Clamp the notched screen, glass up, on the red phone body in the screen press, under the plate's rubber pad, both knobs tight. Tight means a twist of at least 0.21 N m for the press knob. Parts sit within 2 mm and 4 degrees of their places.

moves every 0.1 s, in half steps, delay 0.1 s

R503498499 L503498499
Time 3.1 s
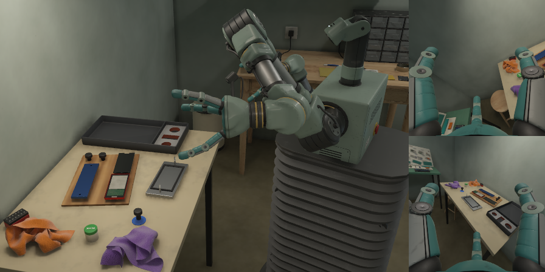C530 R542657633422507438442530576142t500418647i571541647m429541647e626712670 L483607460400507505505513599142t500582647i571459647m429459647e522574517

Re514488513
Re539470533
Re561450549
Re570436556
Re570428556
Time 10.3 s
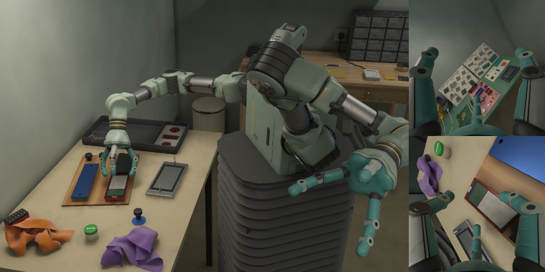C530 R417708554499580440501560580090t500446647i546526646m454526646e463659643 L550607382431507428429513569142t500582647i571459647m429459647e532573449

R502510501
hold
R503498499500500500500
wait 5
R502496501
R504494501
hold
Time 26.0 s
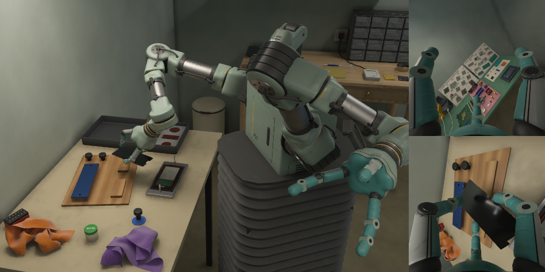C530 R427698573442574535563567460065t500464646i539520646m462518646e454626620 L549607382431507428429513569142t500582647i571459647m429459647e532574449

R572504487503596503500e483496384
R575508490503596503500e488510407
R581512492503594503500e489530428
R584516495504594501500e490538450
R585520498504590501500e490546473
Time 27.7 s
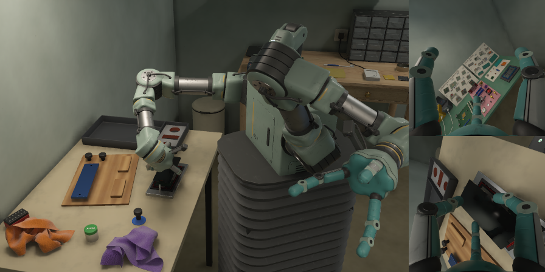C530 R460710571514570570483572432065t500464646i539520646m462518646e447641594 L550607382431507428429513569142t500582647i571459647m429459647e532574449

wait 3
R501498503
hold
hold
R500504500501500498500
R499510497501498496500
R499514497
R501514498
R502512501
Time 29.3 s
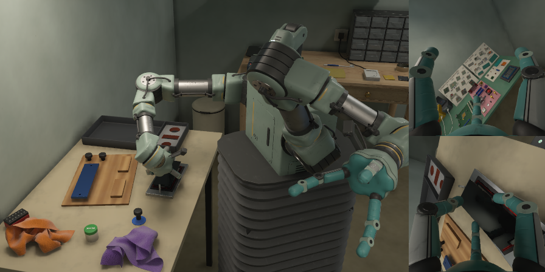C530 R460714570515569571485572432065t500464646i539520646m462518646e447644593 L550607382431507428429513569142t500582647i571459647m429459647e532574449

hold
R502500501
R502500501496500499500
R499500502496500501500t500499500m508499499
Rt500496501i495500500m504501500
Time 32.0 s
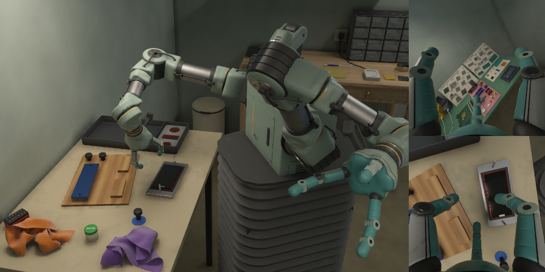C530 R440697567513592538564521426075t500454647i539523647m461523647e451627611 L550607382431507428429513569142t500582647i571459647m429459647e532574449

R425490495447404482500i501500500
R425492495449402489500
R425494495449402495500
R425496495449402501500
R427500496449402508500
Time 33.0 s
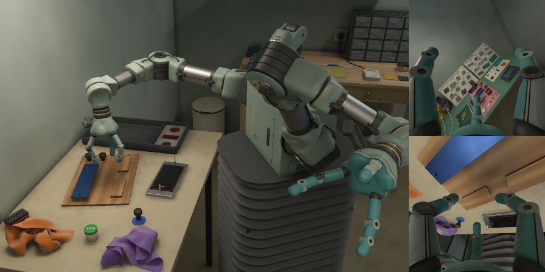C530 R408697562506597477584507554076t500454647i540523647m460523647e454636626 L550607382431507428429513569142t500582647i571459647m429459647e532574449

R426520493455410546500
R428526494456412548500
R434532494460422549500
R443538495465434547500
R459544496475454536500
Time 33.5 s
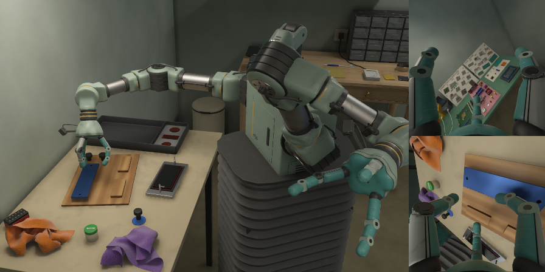C530 R392701560503586449527549583076t500454647i540523647m460523647e452647623 L550607382431507428429513569142t500582647i571459647m429459647e532574449

R475544498483470526500
R490536499
R497524501
hold
hold
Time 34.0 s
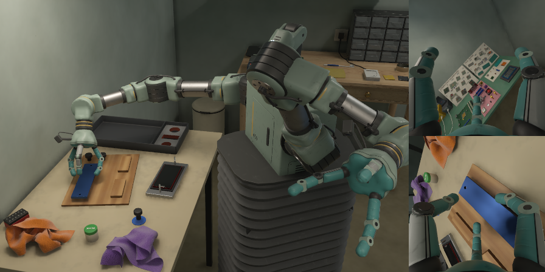C530 R386710559501579439498561579076t500454647i540523647m460523647e451656619 L549607382431507428429513569142t500582647i571459647m429459647e532574449

hold
hold
R504498499
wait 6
R504496499
hold
hold
hold
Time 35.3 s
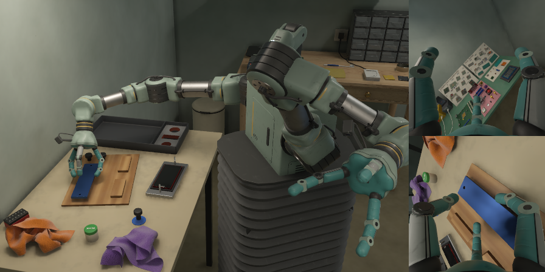C530 R386710559501579439499561579076t500454647i540523647m460523647e452656619 L550607382431507428429513569142t500582647i571459647m429459647e532574449

R502502501498498499500
R502508501
R504518499
R504522499497500501500
R504524499
R504520501
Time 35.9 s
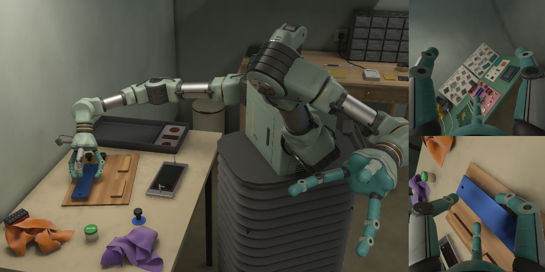C530 R386713558502578438498562578076t500454647i540523647m460523647e451658618 L550607382431507428429513569142t500582647i571459647m429459647e532574449

R502512501
R502506501t500504500i496498500m504498500
R503500499502500501500t500512500i490494500m510494500
Rt500512500i490494500m510494500
Rt500513500i489494500m510494500
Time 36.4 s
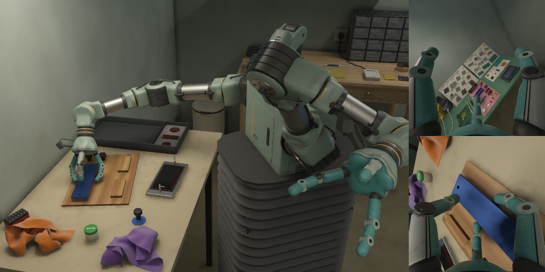C530 R386716559501578437498563578068t500458647i537521647m463521647e452660618 L550607382431507428429513569142t500582647i571459647m429459647e532574449

R504496499502500501500t500501499i497499499m503499499
Rt500501499i493497498m507497498
Rt500502498i490495497m511495497
Ri489495497
Rm510495497
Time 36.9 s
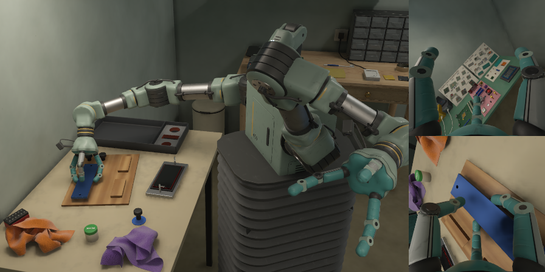C530 R386717558501579438498562579057t500468646i534518647m466518647e452660618 L549607382431507428429513569142t500582647i571459647m429459647e532574449

hold
Rm510497497
R502488501
R504478501
R506460500
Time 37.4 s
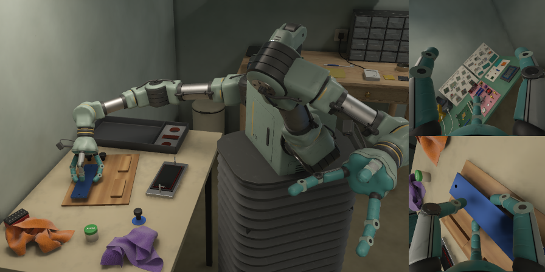C530 R386716558501579438498562579054t500470645i534517647m467516646e452660618 L550607382431507428429513569142t500582647i571459647m429459647e533574449

R515446501
R533434503500502500500
R555428506500506500500
R582428507500508500500
R607432510500510500500
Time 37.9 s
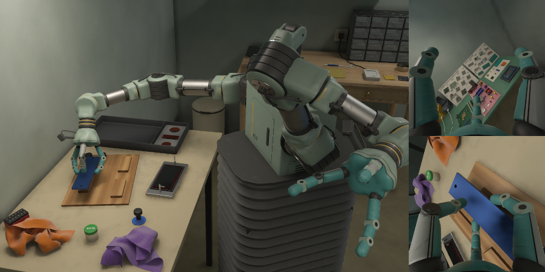C530 R390706559500579439499561579054t500470645i534517647m467516646e454654625 L549607382431507428429513569142t500582647i571459647m429459647e533573449

R625444512498512499500
R638456512499512497500
R642468511499512497500
R645476510501512498500
R647486511500512500500
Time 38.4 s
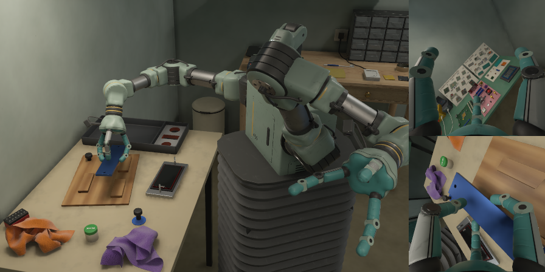C530 R415696561495579439506561579054t500470645i534517647m467516646e466650648 L550606382431507428429513569142t500582647i571459647m429459647e532574449

R647496511500514500500
R647508511498514499500
R643518509499512497500
R628528509499510497500
R606538507501508498500
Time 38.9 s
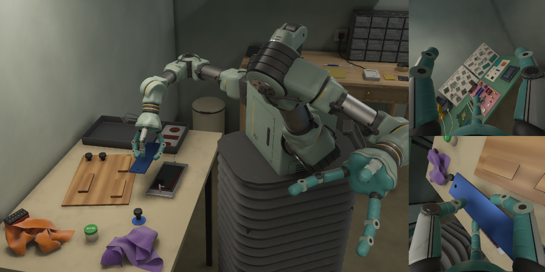C530 R445696563488579439514562578054t500470645i534517647m467516646e481650663 L550607382431507428429513569142t500582647i571459647m429459647e532574449

R572544506501506498500
R541544504e511506510
R518534502e503504503
R506522500500500500500
R503510499
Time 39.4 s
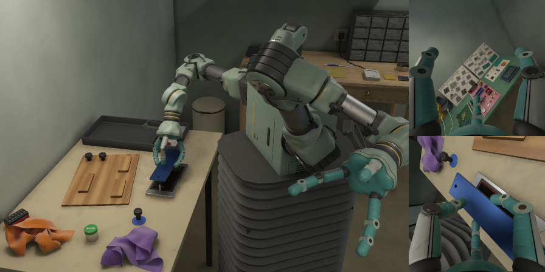C530 R459705565486579440517562577054t500470645i534517647m467516646e486652667 L549607382431507428429513569142t500582647i571459647m429459647e532574449

hold
R502498501
hold
hold
hold
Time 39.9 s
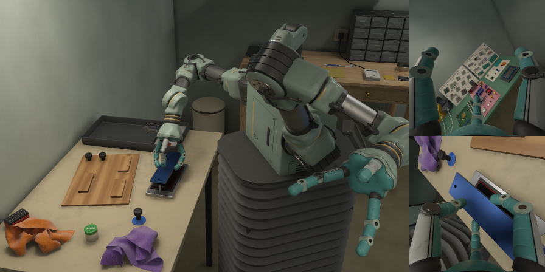C530 R459707565486579440517562577054t500470645i534517647m467516646e486652667 L550607382431507428429513569142t500582647i571459647m429459647e532574449

hold
hold
hold
hold
hold
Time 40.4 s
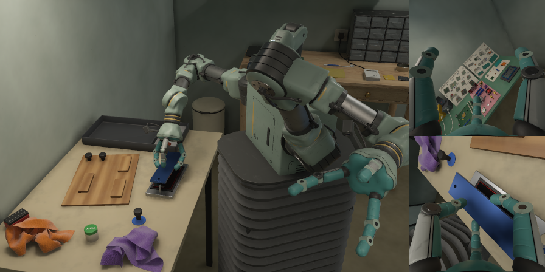C530 R459707565486579440517562577054t500470645i534517647m467516646e486652667 L550607382431507428429513569142t500582647i571459647m429459647e532574449

hold
hold
R504500501504500499500
R503504503508500501500
R503506503
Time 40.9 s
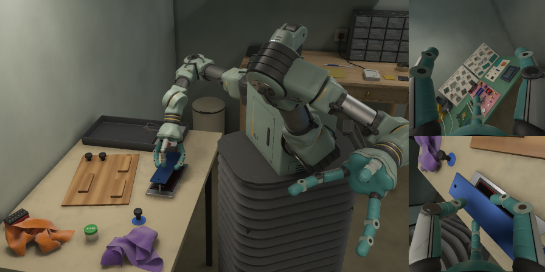C530 R459707565486579440517561577054t500470645i534517647m467516646e486652667 L550607382431507428429513569142t500582647i571459647m429459647e532574449

R502508501
R502506501
R502506501
R502504501
R502504501
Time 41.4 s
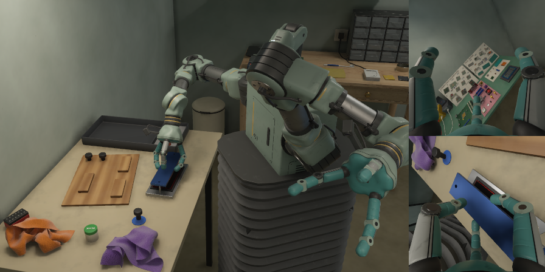C530 R459709565486581443517559579054t500470645i534517647m467516646e485653666 L549607382431507428429513569142t500582647i571459647m429459647e532574449

R503502499
R505502498
R503500499
R500500500
R499500504
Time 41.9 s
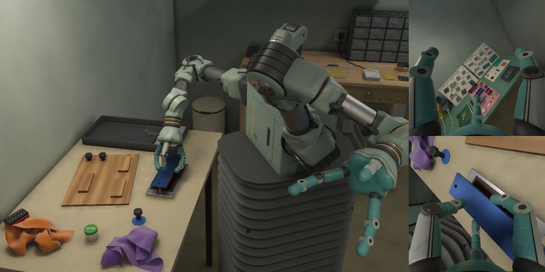C530 R459711565486581443517559579054t500470645i534517647m467516646e485653666 L549607382431507428429513569142t500582647i571459647m429459647e532574449

hold
R503500503
R506498502
R504500499
R503502499
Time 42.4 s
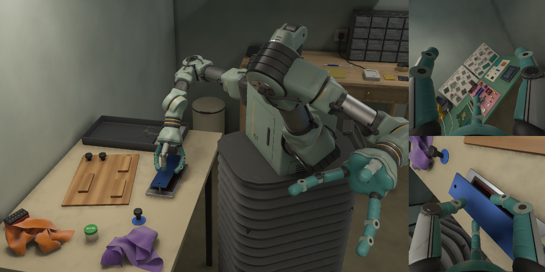C530 R459711565486581443517559579054t500470645i534517646m466516646e485653666 L550607382431507428429513569142t500582647i571459647m429459647e532574449

R501506498
R503510499
R503512499
R502510501
R502506501
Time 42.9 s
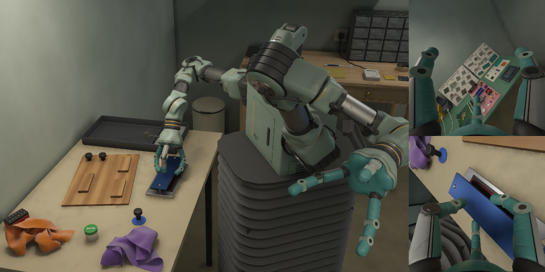C530 R459713565486581443517559579054t500470645i534516646m466516646e485654666 L549607382431507428429513569142t500582647i571459647m429459647e532574449

hold
hold
hold
hold
hold
